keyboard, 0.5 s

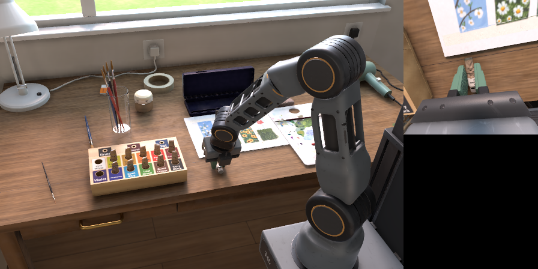R 66 775 890, -8 94 34, 97 -1 25, 17. Base. Camera 794, 2 61 79, 100 -3 0

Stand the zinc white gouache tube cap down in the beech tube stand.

> f1 k2 z15
